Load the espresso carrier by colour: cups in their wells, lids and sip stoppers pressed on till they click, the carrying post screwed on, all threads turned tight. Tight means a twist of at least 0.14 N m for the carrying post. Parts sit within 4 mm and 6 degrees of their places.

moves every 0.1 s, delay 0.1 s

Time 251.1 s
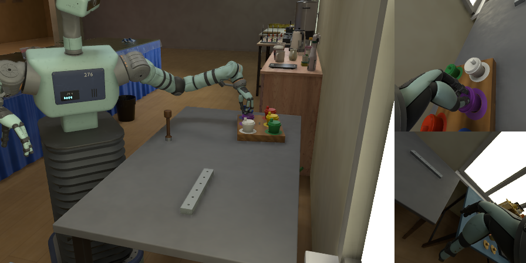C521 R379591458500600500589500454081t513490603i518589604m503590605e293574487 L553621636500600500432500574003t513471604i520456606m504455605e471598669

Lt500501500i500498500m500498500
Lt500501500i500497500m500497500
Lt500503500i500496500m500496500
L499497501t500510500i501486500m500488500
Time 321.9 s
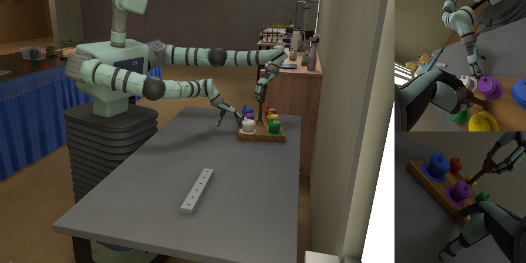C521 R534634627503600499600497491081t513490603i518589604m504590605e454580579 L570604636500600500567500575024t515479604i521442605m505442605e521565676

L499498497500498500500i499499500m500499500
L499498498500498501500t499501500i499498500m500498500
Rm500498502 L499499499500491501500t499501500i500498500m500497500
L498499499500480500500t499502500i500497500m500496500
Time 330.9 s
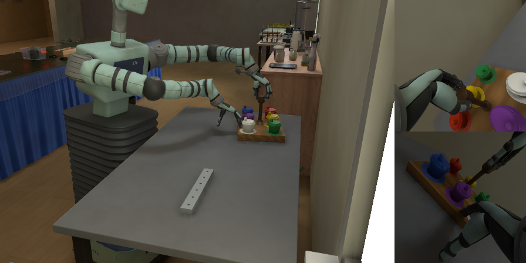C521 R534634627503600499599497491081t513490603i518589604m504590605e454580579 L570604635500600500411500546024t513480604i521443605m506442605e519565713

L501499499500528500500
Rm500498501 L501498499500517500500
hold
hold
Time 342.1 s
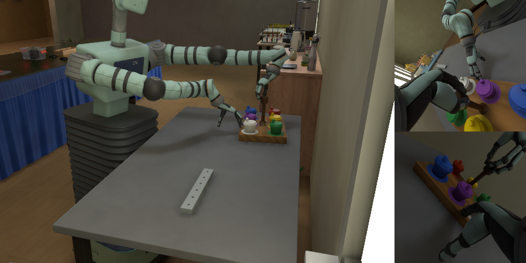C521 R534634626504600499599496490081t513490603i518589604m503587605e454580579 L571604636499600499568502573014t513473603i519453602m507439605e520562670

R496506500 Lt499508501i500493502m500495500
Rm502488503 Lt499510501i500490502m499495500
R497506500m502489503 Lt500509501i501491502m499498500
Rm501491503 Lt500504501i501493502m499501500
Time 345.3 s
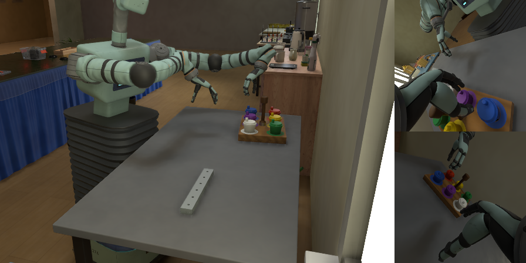C521 R504604620500600500600500491081t513489603i518588605m503589605e448562554 L561603657500600500568500574040t512487604i520434606m505433605e519576708

hold
L498498500
R499499499 L497498501
hold
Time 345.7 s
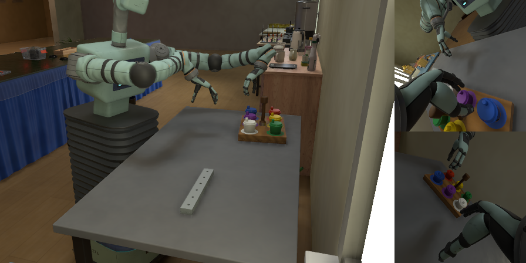C521 R504604620500600500600500491081t513489603i518588605m503589605e448562555 L560603657500600500568500574040t512487604i520434606m505433605e519576708

L498498500
hold
hold
hold
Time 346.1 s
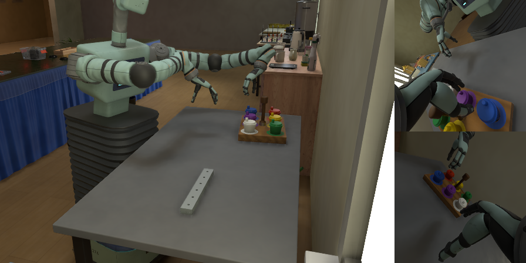C521 R505604620500600500600500491081t513489603i518588605m503589605e448562554 L560603657500600500568500574040t512487604i520434606m505433605e518576709

R498499500
hold
hold
hold
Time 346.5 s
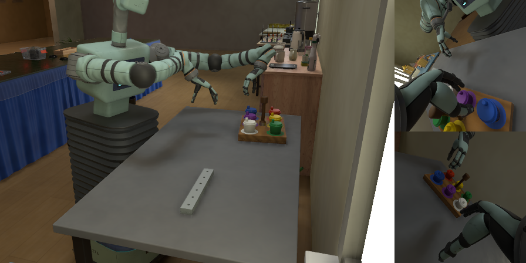C521 R504604620500600500600500491081t513489603i518588605m503589605e448562554 L560603657500600500568500574040t512487604i520434606m505433605e519576709

hold
hold
hold
hold
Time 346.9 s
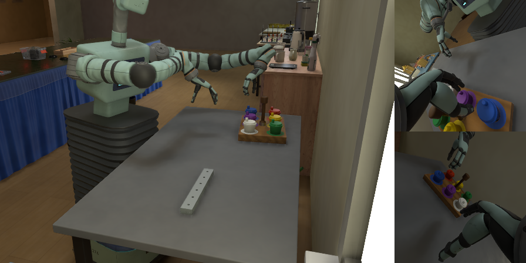C521 R504604620500600500600500491081t513489603i518588605m503589605e448562554 L560603657500600500568500574040t512487604i520434606m505433605e519576709

hold
hold
hold
hold
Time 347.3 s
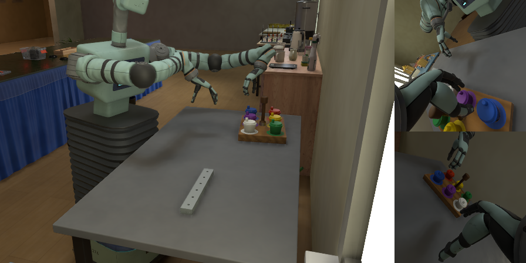C521 R504604620500600500600500491081t513489603i518588605m503589605e448562554 L560603657500600500568500574040t512487604i520434606m505433605e519576709

done
